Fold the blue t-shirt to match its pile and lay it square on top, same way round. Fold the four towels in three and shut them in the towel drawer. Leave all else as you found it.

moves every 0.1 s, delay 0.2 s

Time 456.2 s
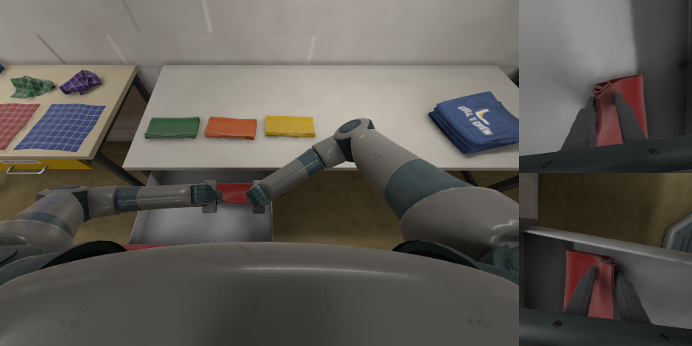C562 R500708325499595531502531405033e570603330 L452708324500595531499469595032e375616282 E500562

R501497487 L500497487
R500497483 L500496483
R500496481e496502499 L501496481
R500494481 L501494481
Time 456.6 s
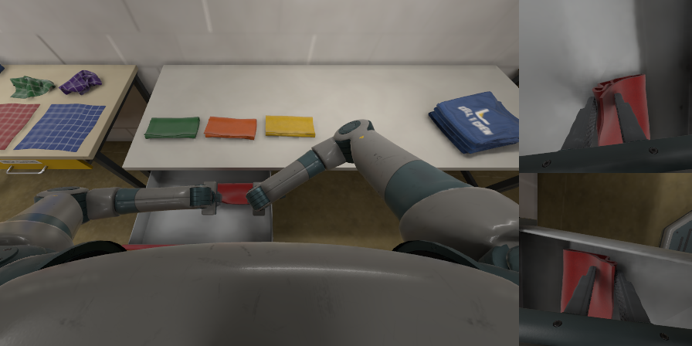C562 R500708321499595531502531405033e570603329 L452708321500595531499469595032e374616281 E500562

R501493483 L500493483
R501490487 L500489486
R501485490 L501485490
R501479496499500500503 L501479495499500501503
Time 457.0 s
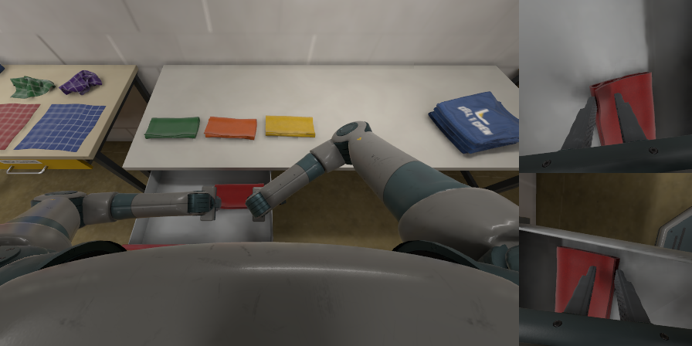C562 R500706316499595531502532405033e569604329 L452706315500595531499469595032e373617279 E500562

R501473500497500500500 L501473500498500501500e497489512
R501468504495500500500 L501468504496500501500
R501465506494501500500 L501464506495500500500
R501463506494501500504 L501463507494500500505
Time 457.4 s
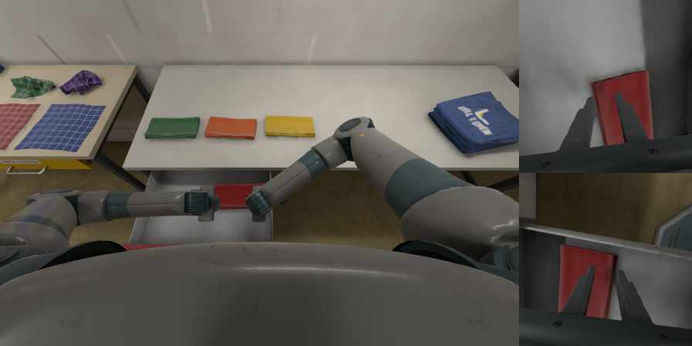C562 R500699315499595530502530405036e569602330 L452699314499596530499470595035e372615279 E500562

R500461507494500500500e506467515 L501462506493500500500
R500463506494500500500 L501463506494500500500
R501466506495500500500 L500465506494499501500
R501472504496500500500 L501472504
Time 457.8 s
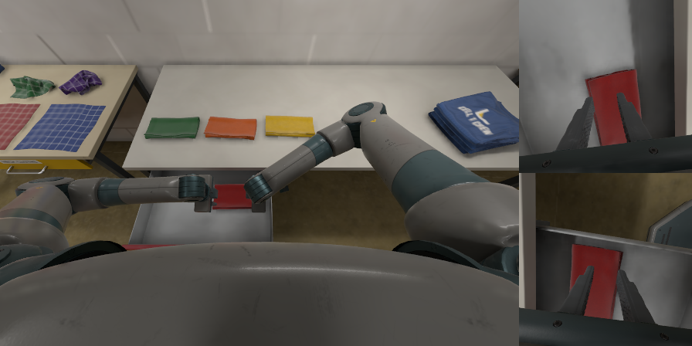C562 R500687317500597523501523403040e572593335 L452686316500597523499477597040e370609285 E500562

R501479503497500500500 L501479503497500500500
R501487501498500500503 L501487501498500500503
hold
L501497500
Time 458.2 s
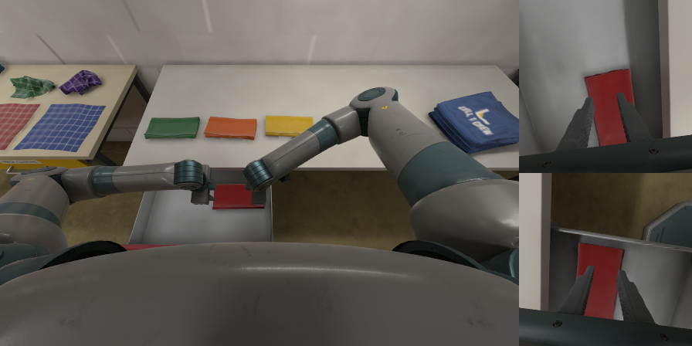C562 R500678319500598518501518402040e574584338 L452677318500598518498482598040e370605289 E500562

hold
hold
hold
hold
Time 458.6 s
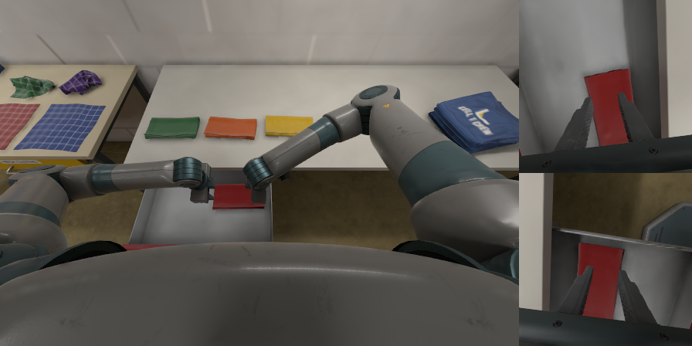C562 R500677319500598518501518402043e574583338 L452677318500598517498483598043e370604290 E500562

R502497502 L503498502
R505495505 L505495505
R510491512499500500500 L510491512499501500500
R516487518 L515487518
R522482526499501500500 L522483526
R527479532498501500503 L528480533498500500503
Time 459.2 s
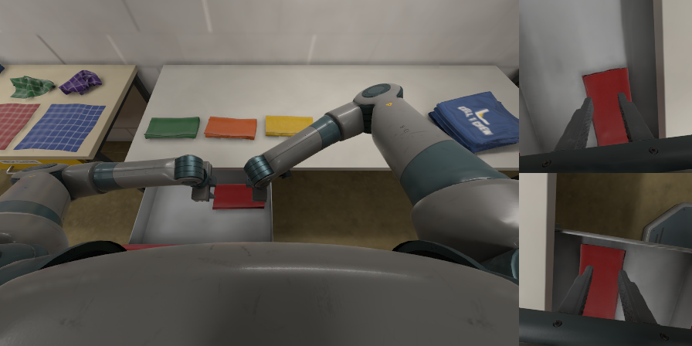C562 R502676320500598517501517402043e576582339 L453675320500599517498483598043e371604292 E500562

R531478538 L532479539
R535480542498501500503e539465498 L535479543498501500500
R536484545498501500500e539470495 L537483546498501500500
R537487546498501500500e536474493 L537487547498501500500
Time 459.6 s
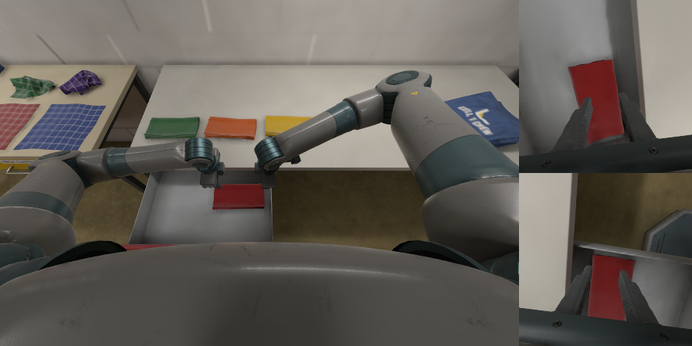C562 R509670331500599516501516401046e586573339 L461670330500599515499485599046e379603302 E500562

R538491547498501500500e534481491 L538491547498501500500
R538494547498501500500e530484491 L538494548
R538495547498501500500e526488491 L538495548499501500503
R538496547498500500503e521489492 L538496548499501500500
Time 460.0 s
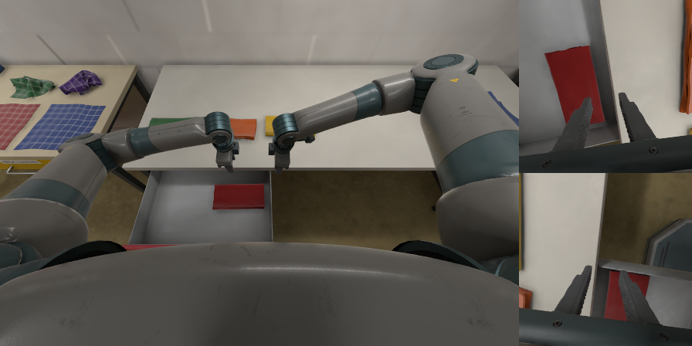C562 R521665346500599513500513401047e598564337 L473665347500599512500488599046e392600314 E500562

R538496547498500500500e517492493 L538496548499501500500
R538497547498501500500e514494494 L538497547498501500500
R538498547e511497495 L537497548
R538498547499501500500e508499496 L537497548499501499500
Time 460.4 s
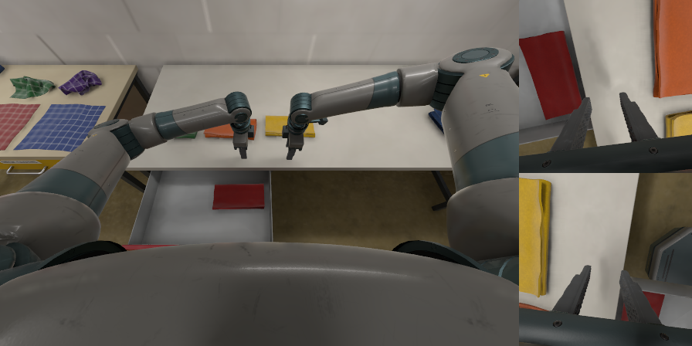C562 R534664363500600510499510400050e607560334 L485664363500600510501490600049e407598323 E500562

R536498546499501500500e502501499 L536498547
R535499544 L535500545500500500500
R532503540 L531503541500500500500
R529506535500500500500 L528506536
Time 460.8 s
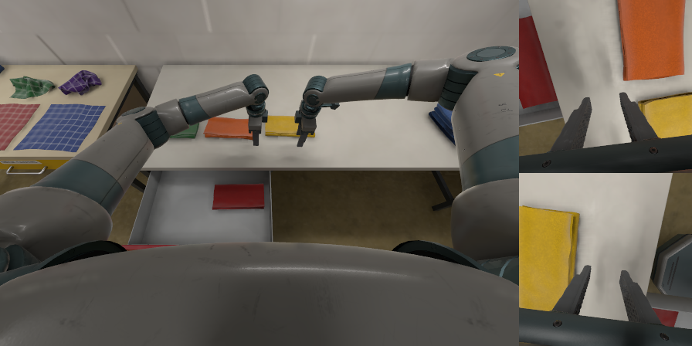C562 R546664379500600507498507400050e610558332 L498664380500600507502493600049e425594330 E500562

R524509530 L523509531
R520509525 L520510526
R515508520 L515509521
R512506515 L511507516
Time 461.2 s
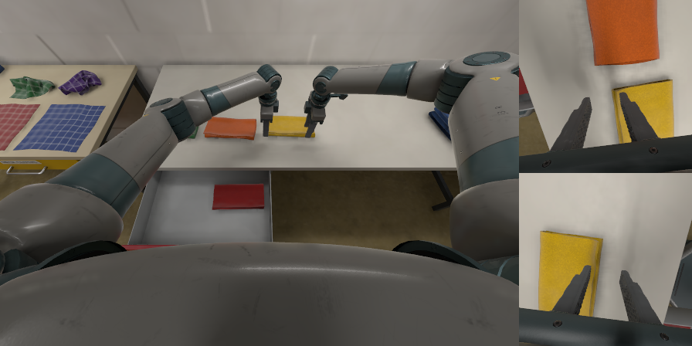C562 R556666392500600506498506400050e609561332 L508666393500600505502495600049e443590333 E500562

R508504511 L507504511
R505502507 L504502507
L502501503
hold
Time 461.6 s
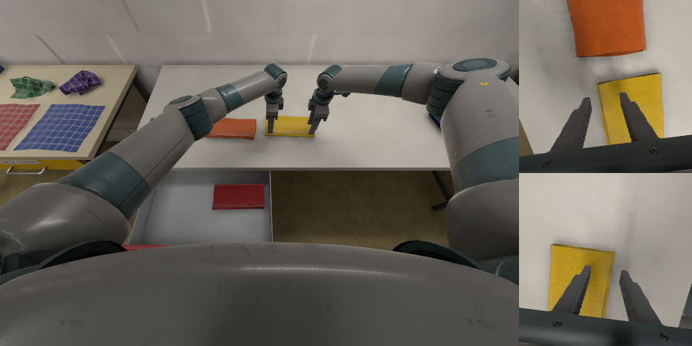C562 R561669399500600506498506400050e607564333 L512669400500600506502494600049e455588333 E500562

hold
R499499499
hold
hold
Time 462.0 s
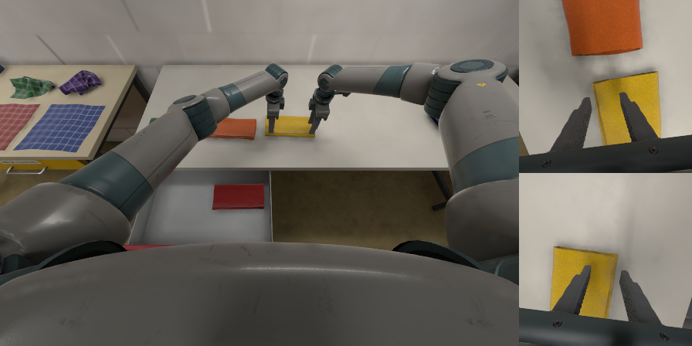C562 R561669400500600507498507400050e607565333 L513669401500600507502494600049e457588333 E500562

hold
hold
R498498499 L497498498
hold
L497498498
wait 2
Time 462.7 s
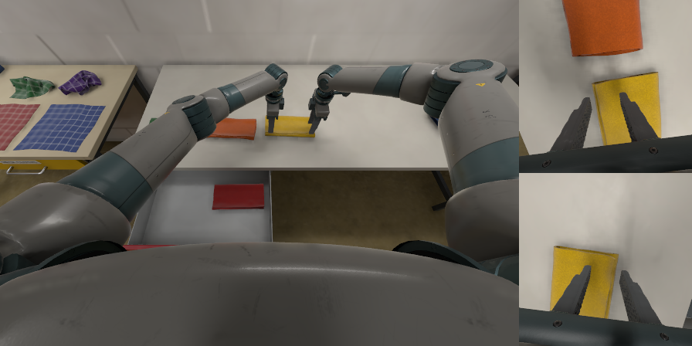C562 R561669400500600507498507400050e607565333 L513669401500600507502493600049e456588333 E500562

R499498498
hold
R499501498 L499501498
R499507499 L499506499
R499514499 L499513499
R499519499e489512503 L499518499
R500520498501500499500 L499519499
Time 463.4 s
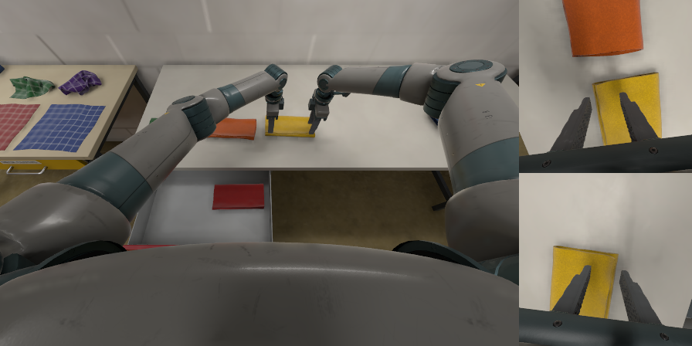C562 R561670400500600507498507400050e607565333 L513670401500600507502493600049e457588333 E500562

R500515498 L500516499
R499510498 L499510498
L499505498
L499501498501500499500
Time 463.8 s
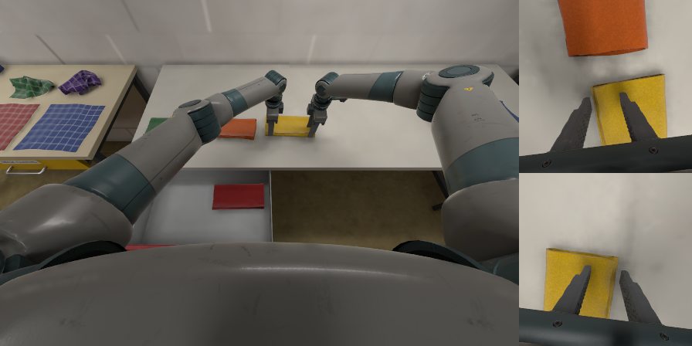C562 R561676400500600507498507400050e605568333 L513676401500600506502494600049e460590331 E500562

L499499498
R499499499
hold
hold
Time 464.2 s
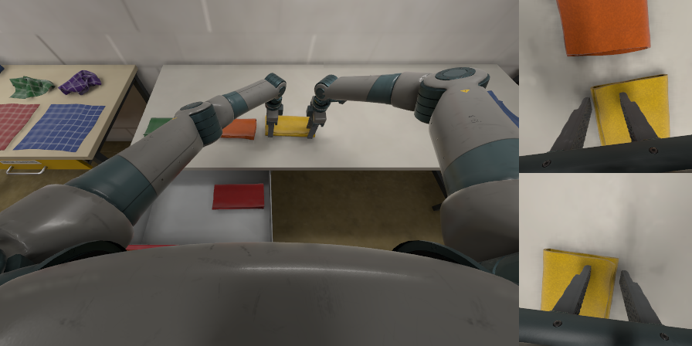C562 R561678400501600507498507400050e604569333 L513678401501600507502493600049e460591331 E500562

R499500499 L499500498
R499501499 L499501498
R499502499 L499502499
R499503499 L498503499
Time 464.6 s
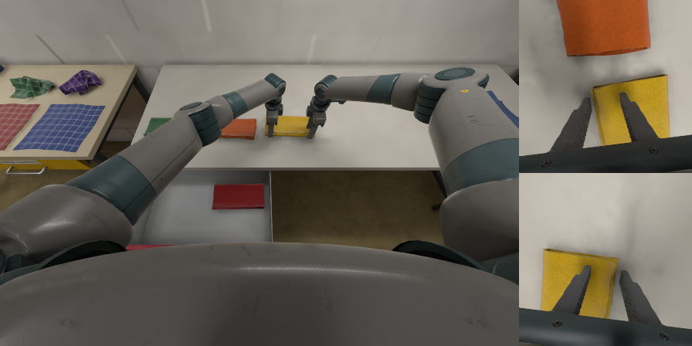C562 R561678400501600507498507400050e604569333 L513678401501600507502493600049e460591331 E500562

R499503499 L498503499
R499503499 L499503498
R499502499 L499503498
R499502499
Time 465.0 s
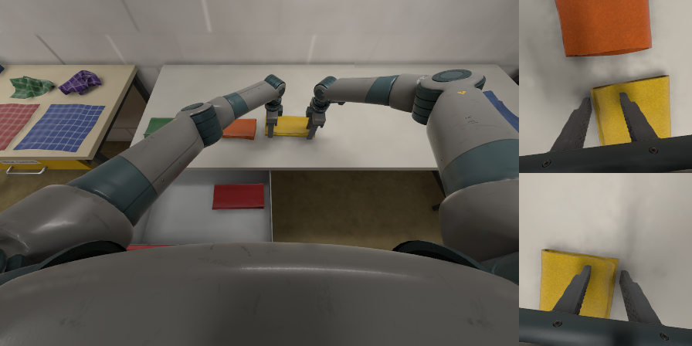C562 R561679400501600507498507400050e603570333 L513679401501600507502493600048e461592331 E500562

hold
hold
R499501499
R499502499499500500496 L499502498500500500497
hold
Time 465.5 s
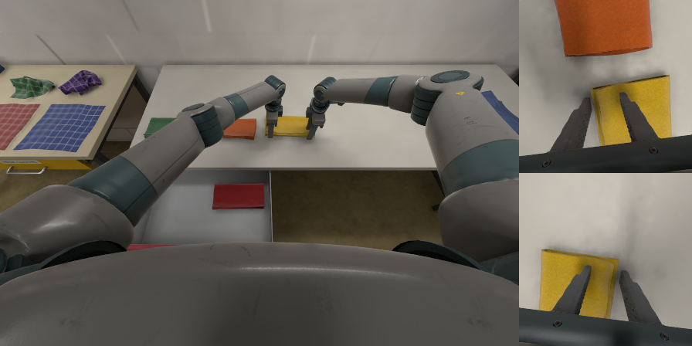C562 R561680400501600508498508400050e603571334 L513680402501600507502492600048e461592331 E500562

R499502498499500500495 L499502498500500500495
hold
L498502497499500500497
R500503498
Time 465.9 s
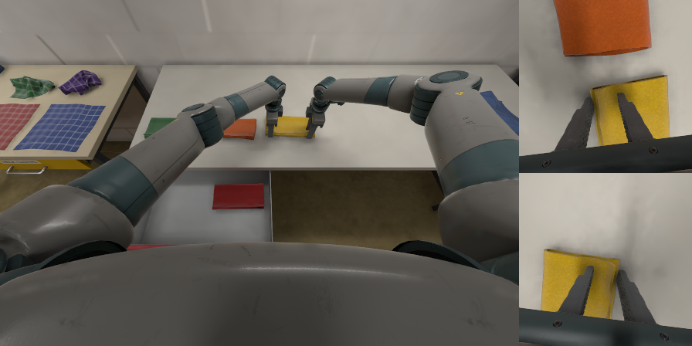C562 R561680401501600508498508400041e603571334 L513680402501600508502492600041e461592331 E500562

R500502498500500500494 L498502497499500500496
hold
R499502497499500500495 L499502497499500500495
R499503497
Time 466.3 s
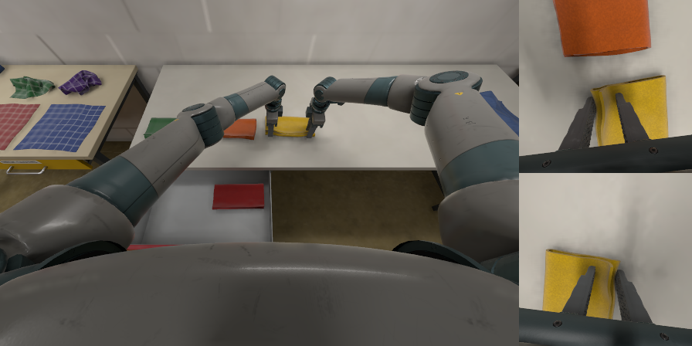C562 R561680401501600508498508400035e603571334 L513680402501600508502492600035e461592331 E500562

R499503497499500500496 L498503496499500500495
hold
R500503497499500500494 L498503496499500500495
hold
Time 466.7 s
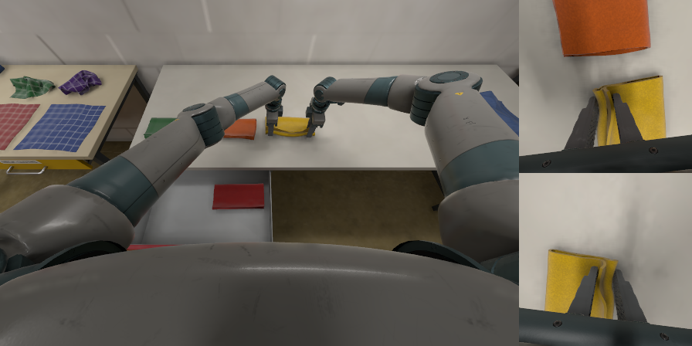C562 R561680401501600508498508400027e603571334 L513680402501600508503492600026e462592331 E500562

R500503497499500500495 L498502497499500500495
hold
R500503496499500500493 L498503496499500500493
hold
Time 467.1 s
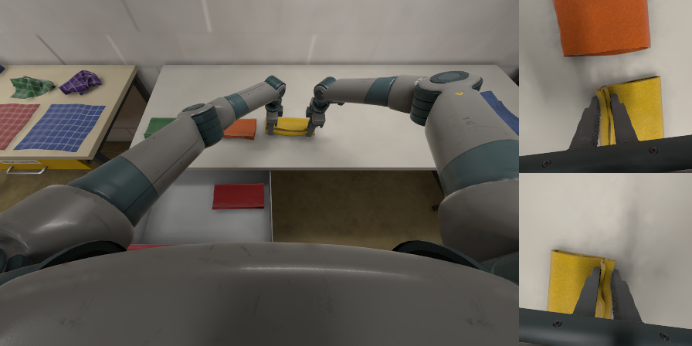C562 R561680401500600508498508400019e603571334 L513680402501600508503492600019e462592331 E500562

R500504496498500500492 L498503496499500500492
hold
R500504497499500500493 L498503497499500500493
R500503497499500500493 L498503497499500500493
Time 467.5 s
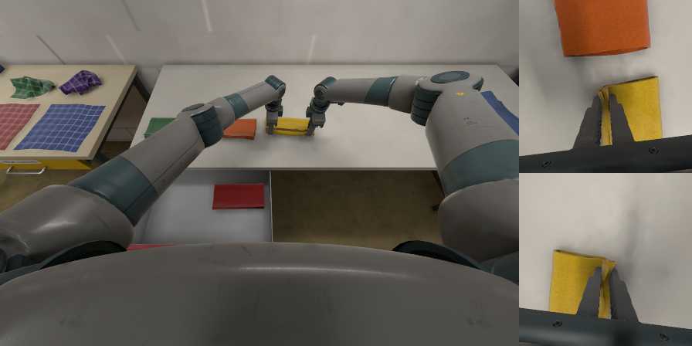C562 R561680401500600508498508400014e603571334 L513679402501600508503492600013e461592331 E500562

R500503497499501500493 L498504497499500500494
hold
R500504497 L498503497
R500504497499500499500
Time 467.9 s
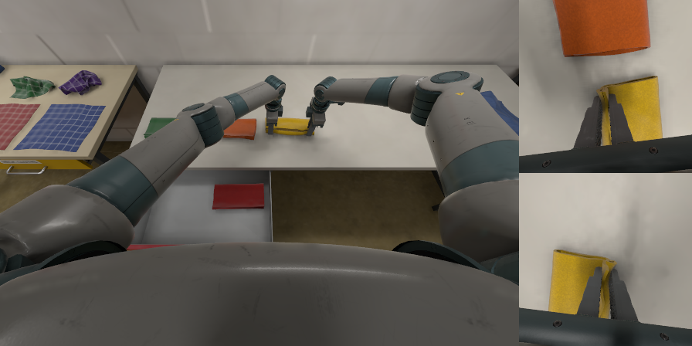C562 R561679401500600508498508400013e603571334 L513679402501600508503492600012e461592331 E500562

hold
hold
hold
hold
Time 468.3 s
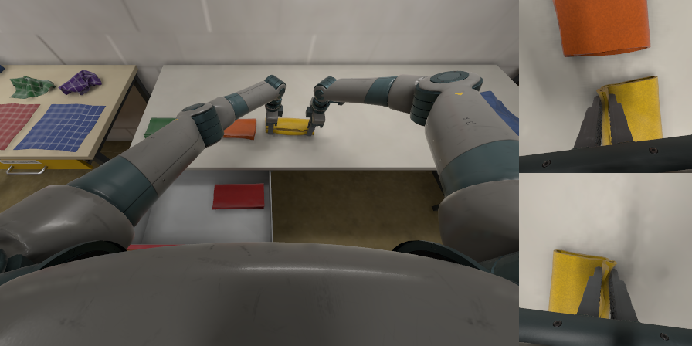C562 R561679401501600508498508400013e603571334 L513679402501600508503492600012e461592331 E500562

R500503497 L498502497
R500501498 L498500498
R500498499 L498498499
R500494500 L498494499
R500489501500500500500 L498490500500499501500
R500485501501500500500 L498485500501499501500
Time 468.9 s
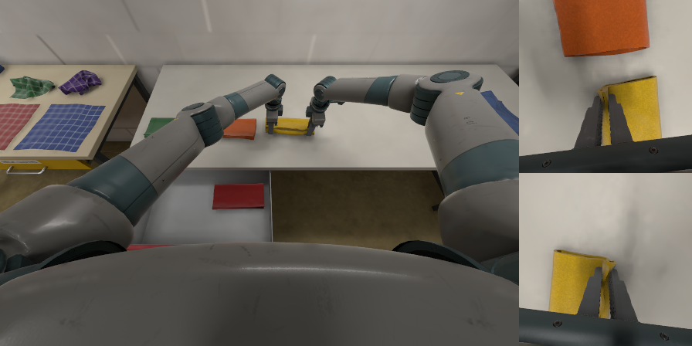C562 R561679401501600508498508400013e603571334 L513679402501600508503492600011e461591331 E500562

R500479501 L499480500
R500475500501500500500 L499475500502500500500
R499471499501500500500 L498471498
R498468497e506481500 L498469496501499500500
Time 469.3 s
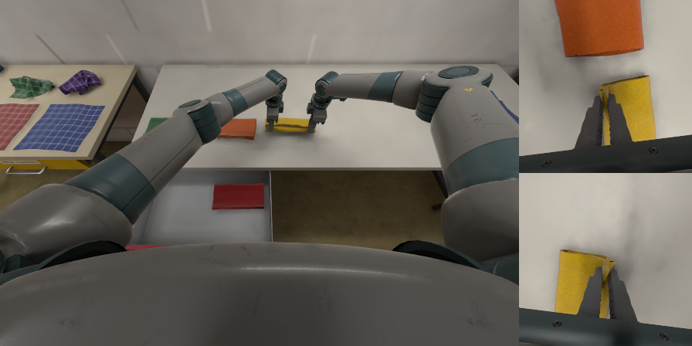C562 R561674401501600508498509400012e604568333 L513674402500600508502492600010e460590331 E500562

R498465494e507478500 L497465493
R496464490500499500500 L496464488
R493465484 L493465481500499500500
R490467478500498500500 L489468475
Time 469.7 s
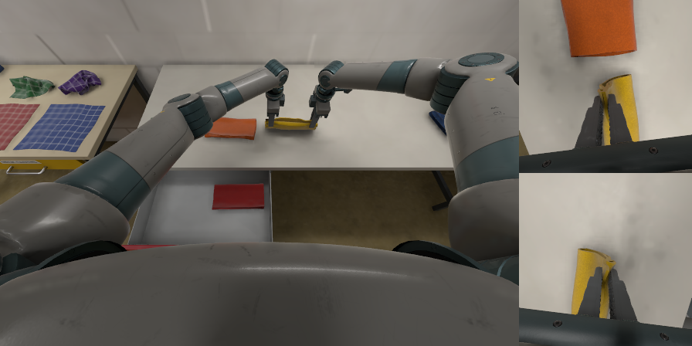C562 R561664401500600510498510400012e608561333 L513663402500600510502490600010e454587333 E500562

R485473472 L485473470500498500500e465497502
R481478468500499500500 L481478466
R479484467500499500500 L478484464500499500500
R477487466500499500500 L476488463500499500500
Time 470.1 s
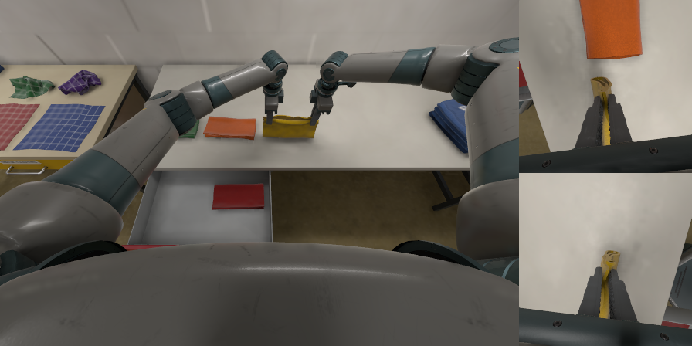C562 R557653393500599510500510401012e613554331 L509653394500599511500489599010e443586335 E500562

R475490466e499491501 L475491463500499500500
R474492466501499500500e497493502 L474493463
R473494465 L473495464500499500500
R472496465 L472497465
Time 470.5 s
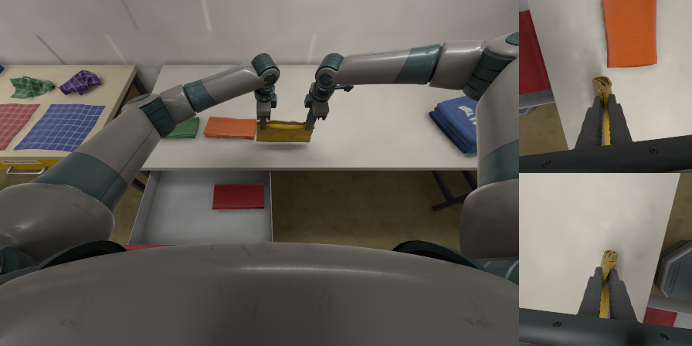C562 R550649382500599511501511401012e615550330 L502649382500599512499488599010e429588333 E500562

R471498467 L470499466500499500500
R469500468500500500500 L469500467
R468501470 L467501469500499500500
R467501470501500500500 L467501470
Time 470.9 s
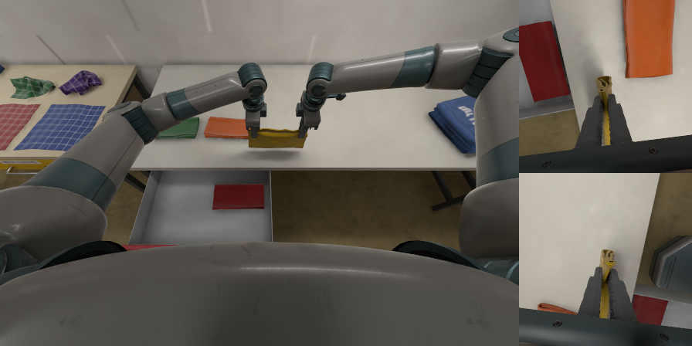C562 R541649371500599512501512401012e614550331 L493649370499599512499488599010e417591330 E500562

R466502471e479502511 L466502471501500500500
R466502471 L466502471
R466503471501500500500 L466503471
R466503471 L466504471
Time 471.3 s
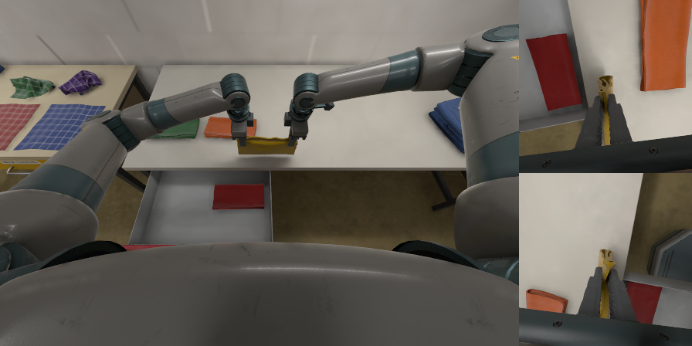C562 R530649361500599513501513401012e608551334 L482649360500599513498487599010e405593324 E500562

R467504470 L467504471
R468504470 L469504470501500500500
R471505468501500500500 L471505468
R473506466 L473506467
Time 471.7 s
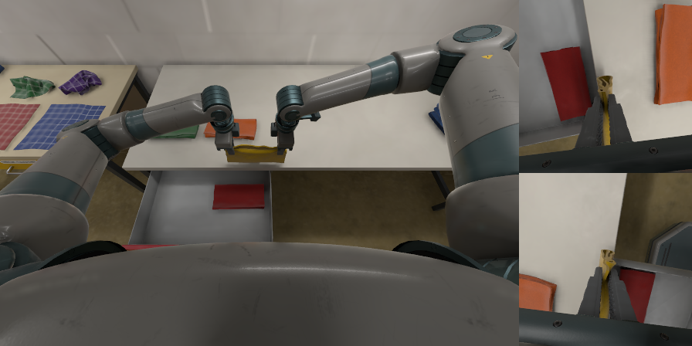C562 R519651352500599514501514401012e599553338 L471651351500599514498486599010e393594318 E500562

R475509466502499500500 L474509466502499501500
R476512466503499501500 L476512466503500501500
R479516466503500500500 L478516466503500500500
R480518467503500500500e471522504 L480519467503500500500
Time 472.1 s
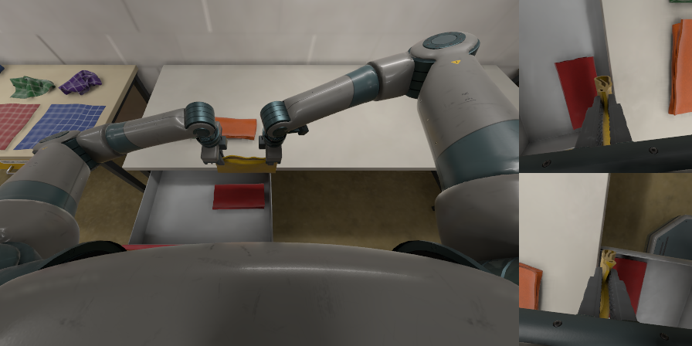C562 R510653341500599515502515401012e590557341 L462653340500599516498484599010e382596310 E500562

R482521468503500500500e471525502 L482522468
R483523469503500500500e472526501 L484524469503499500500
R486526468503500500500e474531498 L486525469503500500500
R489527468504500501500e477530497 L489526468504500500500
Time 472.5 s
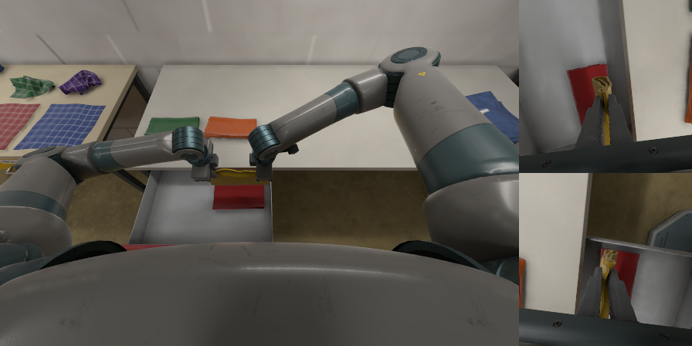C562 R504660330500598519502519402012e581564342 L456660329500598519498481598010e374599300 E500562

R493527468505500501500e478533494 L493527468504500500500
R496528468505500501500 L496527468505500500500
R498528469506500500500 L498528469507500500500
R499528470508500500500 L500528470508500500500
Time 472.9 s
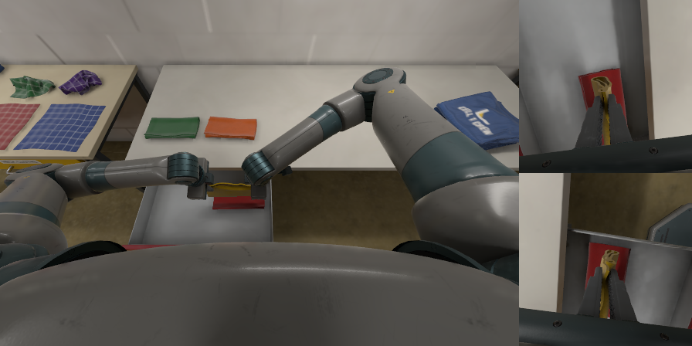C562 R500669320500597523502523403012e572574341 L452669319500597523498477597010e369603290 E500562

R500529472509500500500 L500529472509500500500
R501529473509500500500 L501529473509500500500
R501529475508500500500 L501529475508500500500
R501529477506500500500e484532485 L501529477507500500500
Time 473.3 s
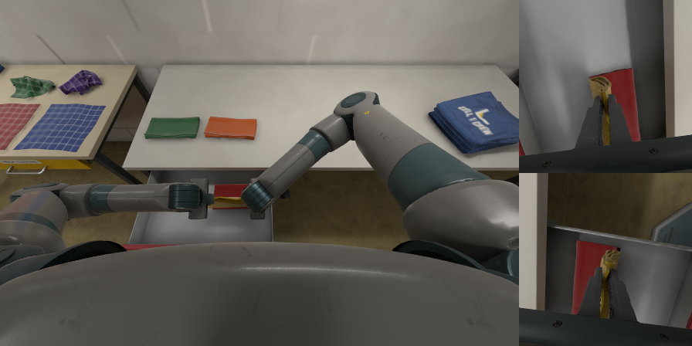C562 R500679310499595531502531405012e565587337 L452679309499595531498469595010e368610281 E500562

R501529481e488527486 L501529481e502512483
R501529484e493523487 L501529483
R501528485 L501528486500500500500
R501527486499500501500e505525484 L501527486
